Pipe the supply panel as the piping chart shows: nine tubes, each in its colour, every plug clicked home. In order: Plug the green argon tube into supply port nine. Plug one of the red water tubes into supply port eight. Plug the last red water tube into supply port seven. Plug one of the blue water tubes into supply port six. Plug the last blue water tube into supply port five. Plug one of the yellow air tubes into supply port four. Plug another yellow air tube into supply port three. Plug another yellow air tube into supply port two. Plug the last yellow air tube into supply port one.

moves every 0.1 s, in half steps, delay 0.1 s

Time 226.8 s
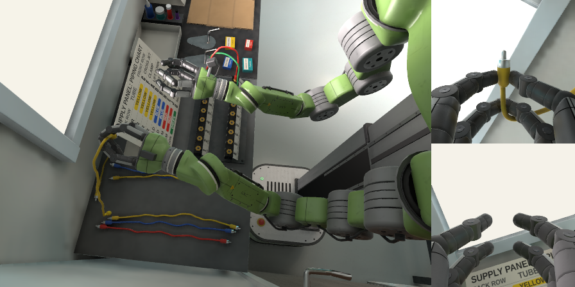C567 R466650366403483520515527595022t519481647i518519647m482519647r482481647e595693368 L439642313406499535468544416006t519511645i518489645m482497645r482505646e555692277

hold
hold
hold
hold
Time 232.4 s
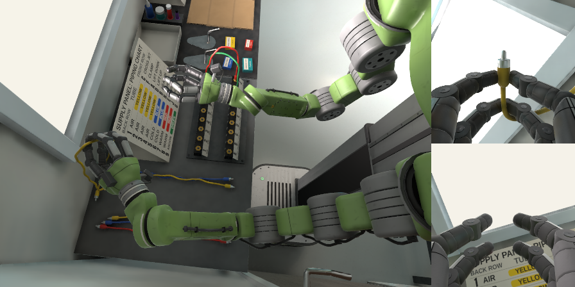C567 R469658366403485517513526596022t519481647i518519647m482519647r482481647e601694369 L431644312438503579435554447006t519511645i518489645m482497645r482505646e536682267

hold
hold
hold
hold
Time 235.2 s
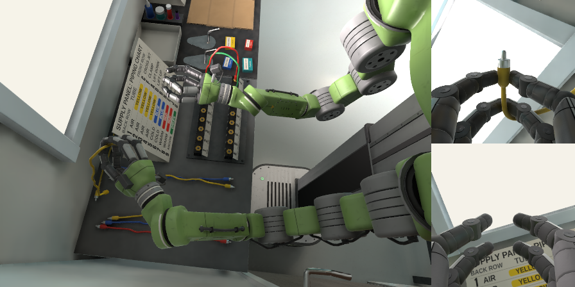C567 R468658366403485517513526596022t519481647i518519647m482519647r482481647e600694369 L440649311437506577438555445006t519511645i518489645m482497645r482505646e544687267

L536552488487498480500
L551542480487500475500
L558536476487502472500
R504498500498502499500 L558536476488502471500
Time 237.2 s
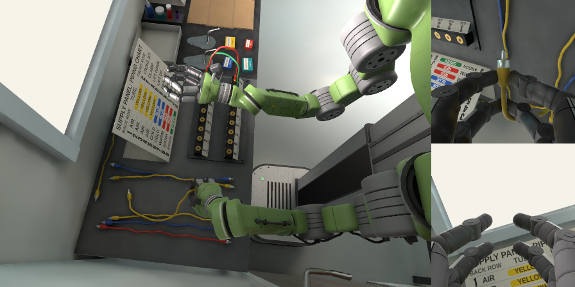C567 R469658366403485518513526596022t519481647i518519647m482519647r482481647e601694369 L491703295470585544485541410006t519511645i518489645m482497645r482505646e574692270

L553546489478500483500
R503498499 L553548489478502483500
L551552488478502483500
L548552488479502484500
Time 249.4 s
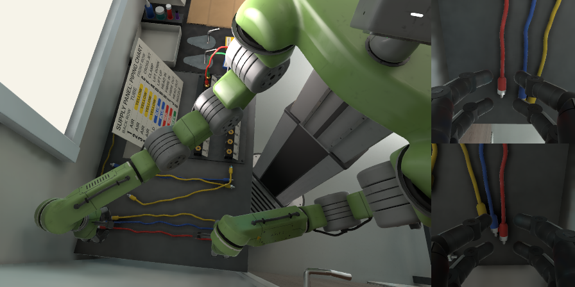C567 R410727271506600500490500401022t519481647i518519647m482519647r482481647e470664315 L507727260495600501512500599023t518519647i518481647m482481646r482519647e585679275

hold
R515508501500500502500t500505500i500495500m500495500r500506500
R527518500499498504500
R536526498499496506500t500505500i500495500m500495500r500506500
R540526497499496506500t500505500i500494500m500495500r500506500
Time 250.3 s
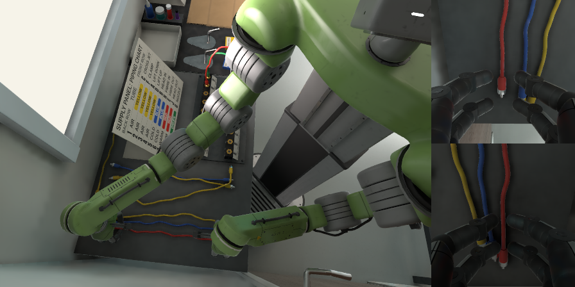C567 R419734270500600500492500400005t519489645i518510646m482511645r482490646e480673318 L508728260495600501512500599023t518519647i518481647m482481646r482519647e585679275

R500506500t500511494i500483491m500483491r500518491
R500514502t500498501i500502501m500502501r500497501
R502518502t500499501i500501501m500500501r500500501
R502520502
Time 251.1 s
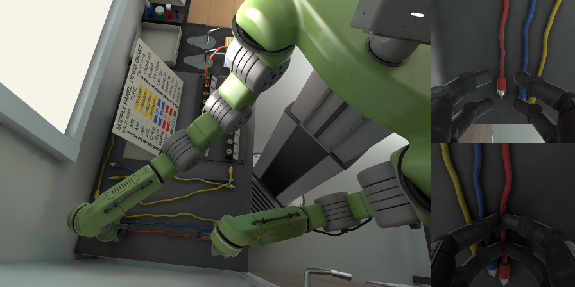C567 R419740270500600500493500400000t519491645i518506645m482507645r482494645e480675318 L508728260495600500512500599023t518519647i518481647m482481646r482519647e585679275

Rt500484501i500519501m500518501r500473501
Rt500486500i500517500m500515500r500477499
Rt500490500i500512500m500511500r500484499
Rt500493500i500509500m500508500
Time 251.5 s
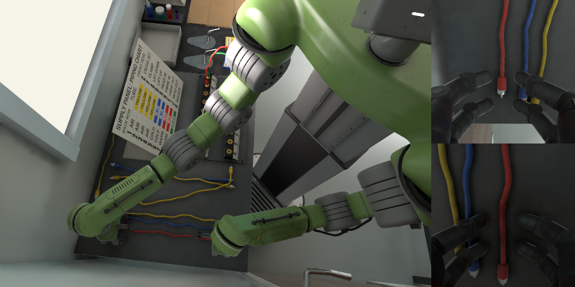C567 R419741270500600500493500400037t519473646i518526646m482526646r482469646e480675318 L508728260495600500512500599023t518519647i518481647m482481646r482519647e585679275

R502502502t500499500i500501500m500501500r500498500
Rt500515497i500479495m500479495r500522497
Rt500529490i500460484m500460484r500542487
R502498502t500536483i500451473m500452473r500552476
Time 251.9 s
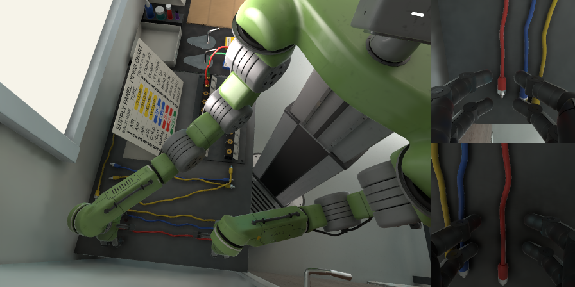C567 R419741270500600500493500400041t519471646i518528645m482527645r482464645e480675318 L508728260495600500512500599023t518519647i518481647m482481646r482519647e585679275

R502482502t500489504i500514505m500515505r500493504
R500468502t500489508i500517511m500517511r500488509
R490460502500502500500t500490506i500514509m500513509r500490507
R478460503499504496500t500505499i500494499m500493499r500507499
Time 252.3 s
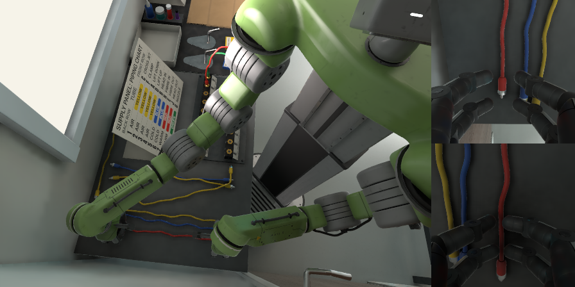C567 R419738270500600500493500400017t519481645i518514643m482514644r482483644e480675318 L507728260495600501512500599023t518519647i518481647m482481646r482519647e585679275

R468462503499504494500t500494500i500511501m500510501r500492501
R464466504501504494500t500495499i500507499m500507499r500495499
R468470503501504494500t500500501i500505502m500506502r500497502
R476478503499504496500t500504501m500499501
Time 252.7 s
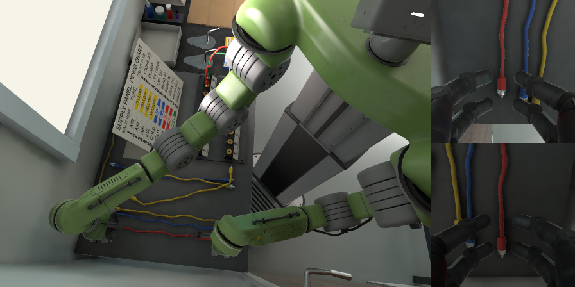C567 R413731271504600499490500401028t519477646i518521646m482520646r482478646e474668316 L508728260495600500512500599023t518519647i518481647m482481646r482519647e585679275

R486486503r500503501
R497494503500500500500
R502496502
hold
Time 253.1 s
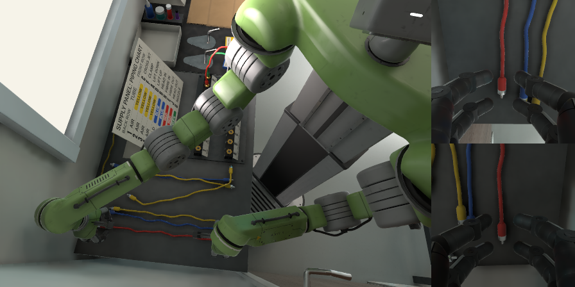C567 R410728271506600499488500401022t519481647i518519646m482520647r482480647e470663315 L508728260495600500512500599023t518519647i518481647m482481646r482519647e585679275

R502502502 L500502500
R502520502 L500520500
R502538502 L498540498
R502546502 L498548498500498500500
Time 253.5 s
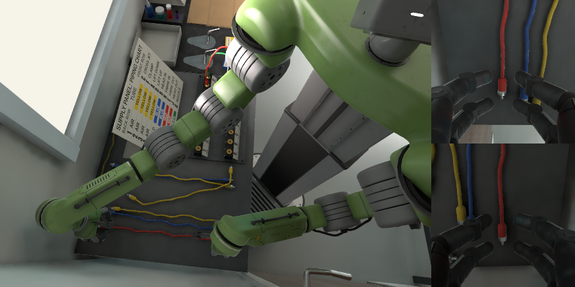C567 R410729271506600499488500401022t519481647i518519646m482519647r482480647e470664315 L507729260495600500512500599023t518519647i518481647m482481646r482519647e585680275

R503542503 L498542500
R503532503 L500534500
R502524502 L502526502
R502518502 L502518502
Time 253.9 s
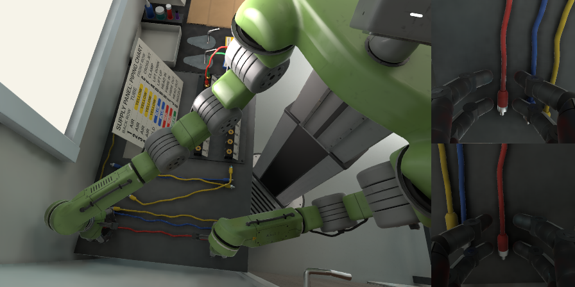C567 R410738271506600499488500401022t519481647i518519646m482519647r482480647e470666315 L507738260496600501512500599023t518519647i518481647m482481646r482519647e585683275

R504514501 L502514502
R504510501 L502510500
hold
Lm500500501
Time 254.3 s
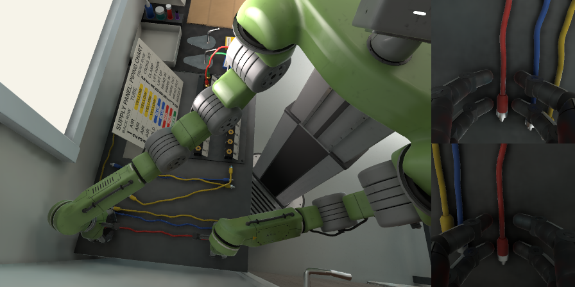C567 R410740271505600499488500401022t519481647i518519646m482519646r482481646e469666315 L507740260495600500512500599023t518519647i518481647m482481646r482519646e585683275

Rt500506499i500495500m500495500r500504500 Lt500494500i500506500m500504501r500496501
hold
Rt500506499 L502510502500500502500t500494499i500506499m500504500
Rt500505500i500495500m500496500r500504500 L502510502t500494499i500506499m500505500r500495500
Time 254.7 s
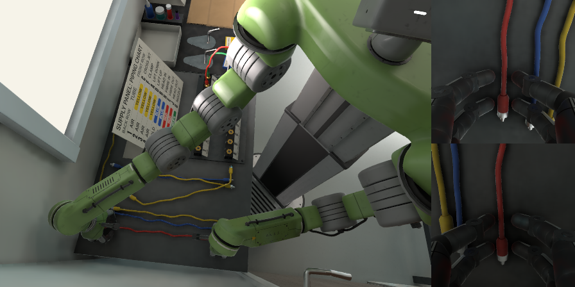C567 R410740271505600499488500401015t519485646i518516647m482517646r482482646e469666315 L507740259495600500512500599015t518515647i518484647m482483647r482518647e584683275

Ri500495500m500496500 Lt500494500i500506500m500505500r500495500
Rt500504500i500495500r500504500
Rt500504500i500495500m500496501 Lt500495500i500505500m500504500r500496500
Rt500504500i500495500m500501501r500504501 Lt500494500i500506500m500499501r500501501
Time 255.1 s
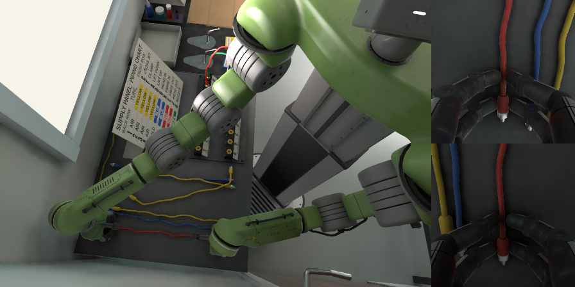C567 R410740271505600499488500401004t519490646i518511647m482513646r482485646e469666315 L506740260495600501512500599002t518509647i518490647m482486646r482514646e584684275

Rt500505500i500495500r500498500 Lm500499500r500501500
Rt500506499i500494499 Lt500493499i500507499
Rt500507499i500493499m500501500r500498500 Lt500495498i500505498m500501500r500499500
Rt500503498i500496498m500499500r500501500 Lt500483490i500524487m500520491r500480491
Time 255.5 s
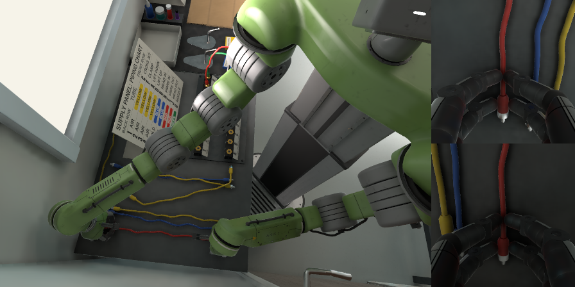C567 R410740271504600499488499401001t519493648i518509648m482513646r482485646e470666315 L506740260495600500512500599000t518507648i518491648m482486646r482514646e585684275

Rt500516492i500477488m500480492r500520492 Lt500470481i500540472m500537478r500463478
Rt500529481i500460472m500463477r500537478 Lt500463472i500549458m500546465r500455466
Rt499536473i500451458m500455465r500545466 Lm500544466
Ri500452459m500456466r500544467 Lt500464473
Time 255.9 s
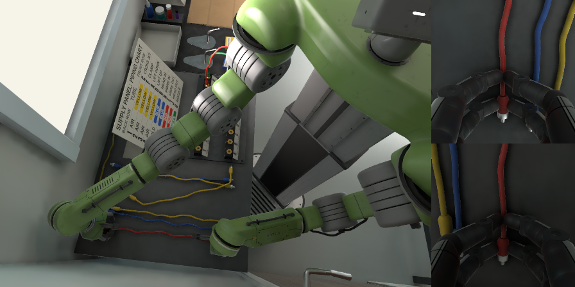C567 R410740271505600499488499401000t519494647i518508647m482511646r482488645e469666315 L506741260494600501512500599000t518506647i518493647m482489645r482511645e585684275

Rt499535474 Li500546460m500544467r500457468
Ri500453460m500457467
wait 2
R505500503 L502502502
R505492503 L502494502
R502480502 L502480502
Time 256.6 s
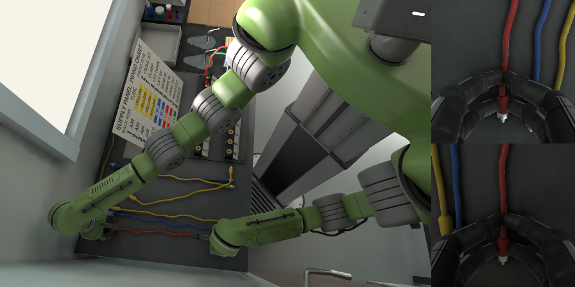C567 R410740271505600499488500401000t519494647i518508647m482510645r482488645e469666315 L506741260494600501512500599000t518504646i518494647m482489645r482511645e585684275

R502466502 L502466502
R505460503 L504460501
R504460501 L504464501
R502474502 L502476500
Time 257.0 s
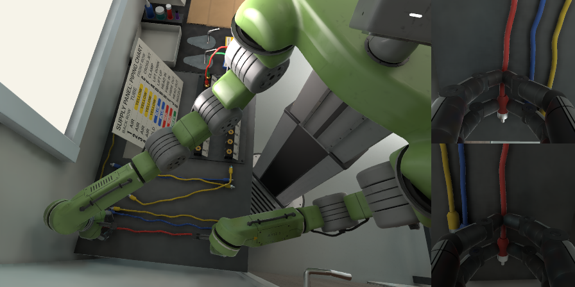C567 R410735271506600499488500401000t519494647i518508647m482510645r482488645e470666315 L507735260495600501512500599000t518504646i518494647m482489645r482511645e585682275

hold
hold
hold
hold
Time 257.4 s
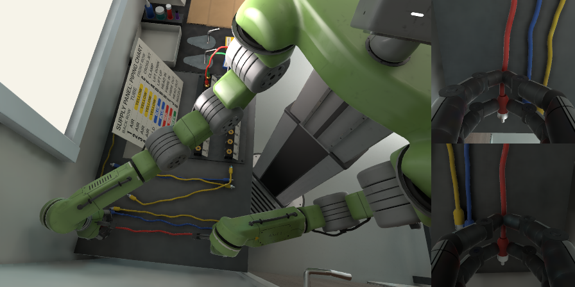C567 R410732271506600499488500401000t519494647i518508647m482510645r482488645e470665315 L507732259495600501512500599000t518504646i518494647m482489645r482511645e585680275

hold
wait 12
R502498500
hold
hold
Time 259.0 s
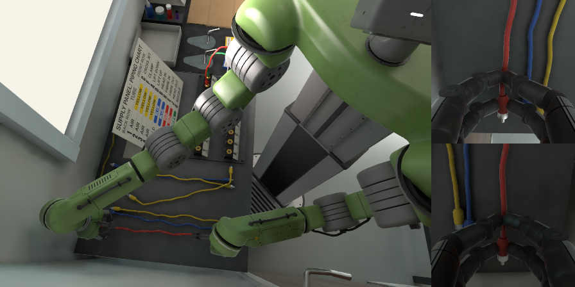C567 R410732271506600499488500401000t519494647i518508647m482510645r482488645e470665315 L507732260495600501512500599000t518504646i518494647m482489645r482511645e585680275

hold
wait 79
R515482501495510505500 L500498508495498505500
R527466502490520510500 L497496515492496512500
R534450506487528513500 L498494517492494518500
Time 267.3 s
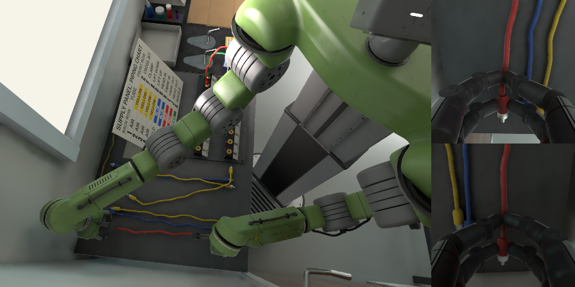C567 R410731271504600498486499401000t519494647i518507647m482510645r482488645e472666316 L506732260493600499511501599000t518504646i518494647m482489645r482511645e586681276

R531440509482532512500 L494492512493492522500
R521438510479532507500 L491496504495492524500
R509442510480532501500 L487496497496492526500
R500446510479532497500 L482496492496492528500
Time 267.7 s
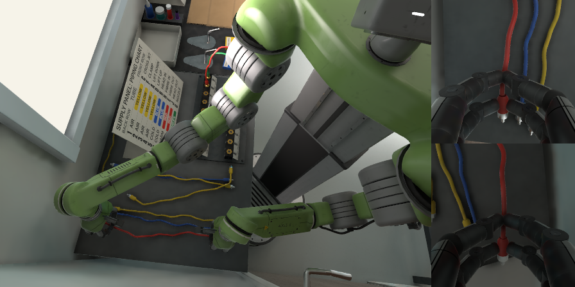C567 R416719272494599486466484407000t519494647i518507647m482510645r482488645e482672324 L504731262479598494505507600000t518504646i518494647m482489645r482511645e592683277

R498450511476532495500 L479498490498494529500
R502456510473528492500 L477498491499494531500
R506460509471526490500 L478496493499496533500
R510468506471524490500 L478496495499496533500
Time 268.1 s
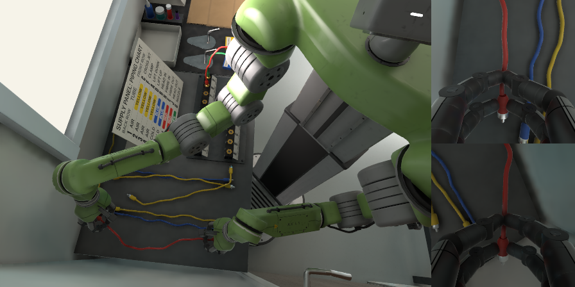C567 R415709274492595470446471421000t519494647i518507647m482510645r482488645e485671329 L499731260460591491498509600000t518504646i518494647m482489645r482511645e599685278

R511476504471522488500 L481496496499498533500
R514484499468520487500 L481492496499498533500
R513488495466520487500 L481490498501500533500
R512492489466520487500 L480488501501500533500
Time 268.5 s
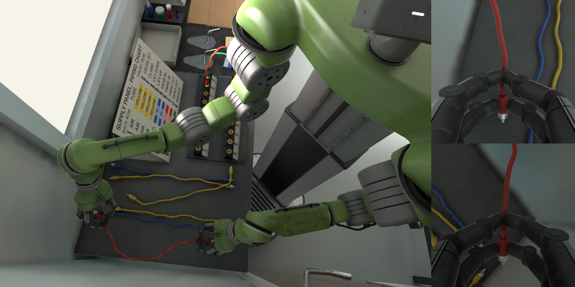C567 R418703274493587452431461439000t519495646i518508647m482510645r482488645e488673335 L494729259441580490494509599000t518504646i518494647m482489645r482511645e606687279

R509494486469518489500t500532477 L478486503501502531500
R506500482467518489500 L474486504503502530500
R505502476467518489500 L472486504505502530500
R502504473467520491500 L472486504504504528500
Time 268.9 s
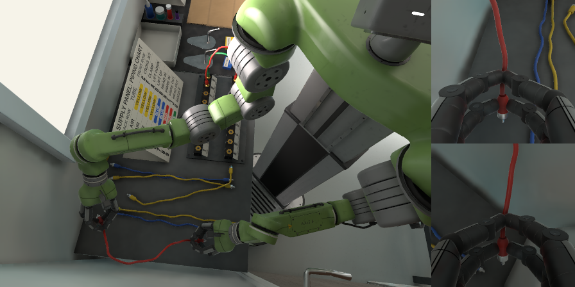C567 R419702270492574433420455460000t519498645i518507647m482510645r482488645e493677340 L488726259424565491494506600000t518504646i518494647m482489645r482511645e611689281

R502506471468522493500 L473486506504506528500
R503508469468522495500 L476486510504506528500
R503510469468522495500 L478488513504506528500
R502510473467524497500 L481490515506506527500
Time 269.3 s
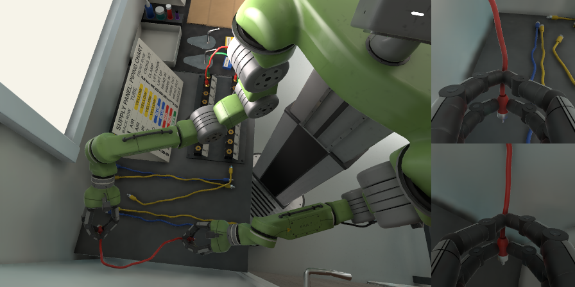C567 R419703264485558420413454483000t519498645i518508647m482510645r482488645e498683342 L482723261413549496496502600000t518504647i518494647m482489645r482511645e611691282

R502512475467526499500 L483490514506506525500
R508514480467526501500 L487492515507506523500
R513512485470526503500i500452458 L489494515507506521500
R521508491470526505500 L493494514506504519500
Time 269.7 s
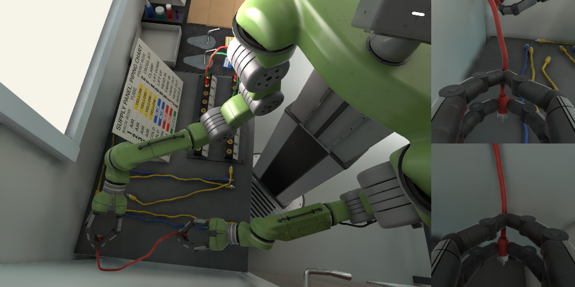C567 R419705258471538412411455509000t519499645i518508648m482510645r482488645e507689344 L478721264405532501500497600000t518504647i518494647m482489645r482511645e611693282

R527504494470528505500 L496492511506504519500
R537498502473530506500t499529478 L500490510506504519500
R543492509473530508500 L502490508506504519500
R547486516473530508500 L503488505506504519500
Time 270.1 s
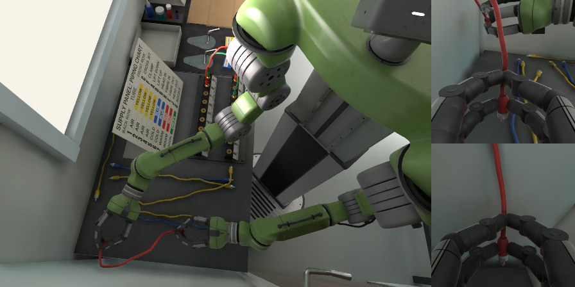C567 R423706257453520414417457536000t519499644i518508648m482510645r482488645e520693349 L476719266402519505504493600000t518504647i518494647m482489645r482511645e612697282

R548480522475530508500e559518544 L505488503506502519500e500506502
R552470529476530510500 L506484501506500519500
R557460534476530512500 L506484499508498519500
R565450542478532511500 L505478495508498519500
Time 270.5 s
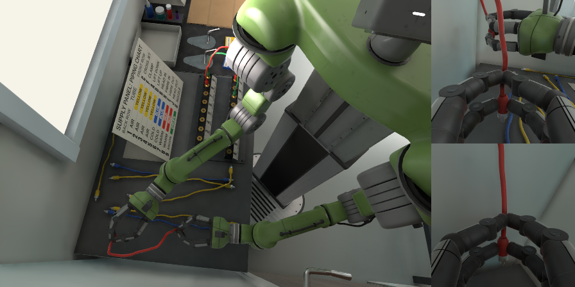C567 R432701262434502425430461560000t519499644i518508648m482510645r482488645e532696359 L477716267400505507506488599000t518504647i518494647m482489645r482511645e612699283

R571440549480532511500e526458568 L504474491508496519500e500502502
R572432553484532510500e512460569 L503468487508494517500
R569432552487532507500i500452459e495472567 L501468485507494515500
R558442546491526504500e484488557 L499470486507494513500e498504500
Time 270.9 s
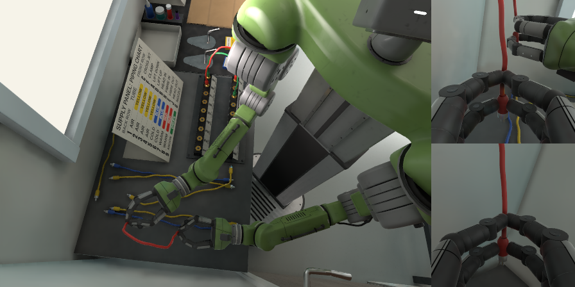C567 R446689273419488442449467579000t519499644i518508648m482510645r482488645e539687372 L478711265400492504505483598000t518504647i518494647m482489645r482511645e612699283

R543458537494520501500e483502541 L497476488507494511500e500500498
R525472521e486504522 L499484494e500498498
Le500500500
hold
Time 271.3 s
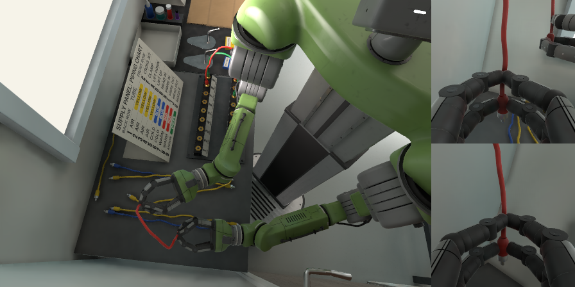C567 R455680282412485455461470587000t519499644i518508648m482510645r482488645e536686382 L478705262401485500503480598000t518504647i518494647m482489645r482511645e612700283

R502498498
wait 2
L500498500
R502498498 L498498500
hold
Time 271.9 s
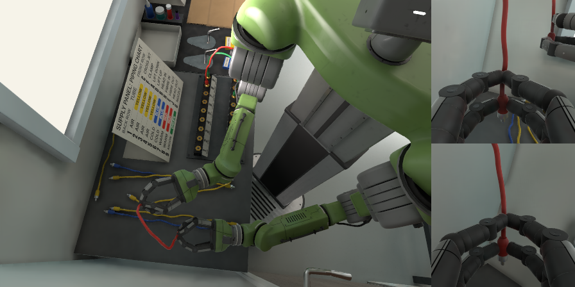C567 R455680281412485455461470587000t519499644i518508648m482510645r482488645e536686382 L478705262401485500503479598000t518504647i518494647m482489645r482511645e612700283

hold
R500500500
hold
B499500498
B496501490
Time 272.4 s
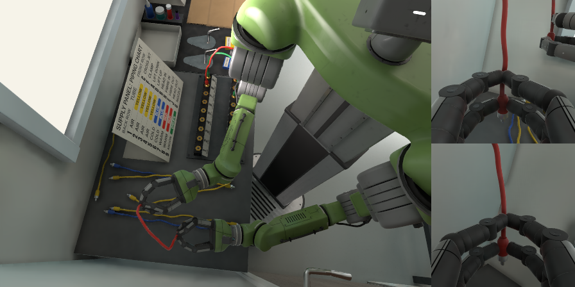C567 R455680281412485455461470587000t519499644i518508648m482510645r482488645e536686382 L477705262401485500503479598000t518504646i518494647m482489645r482511645e612700283

B492502480
B488503469
B484504458
B480506448
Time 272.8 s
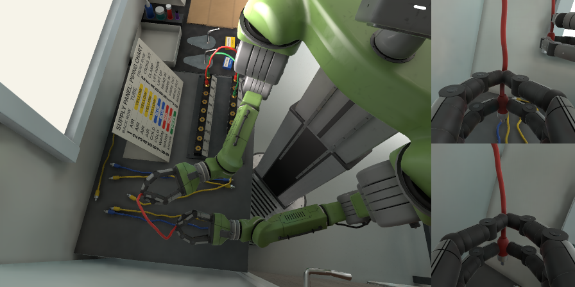C567 R455680290409485461467470590000t519499644i518508648m482510645r482488645e541686385 L476705270401485507510479597000t518504646i518494647m482489645r482511645e612700282

B477507440
B475508433
B473508427
B471509422
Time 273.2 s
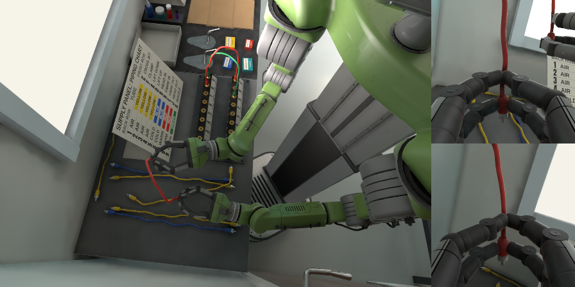C567 R460680316404485478484470594000t519499644i518508648m482510645r482488645e560686392 L478705292404485524527479594000t518504646i518494647m482489645r482511645e613700279

B470509420
B469510418
B469510418
B469510419
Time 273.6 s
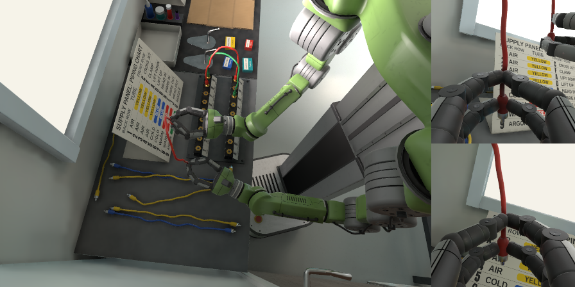C567 R473680347401485501506470595000t519499644i518508648m482510645r482488645e588686398 L485705320413485546548480585000t518504646i518494647m482489645r482511645e613700275

R500498497500502500500 B471509422
B473508427
B475507433
R498502499 B477506440
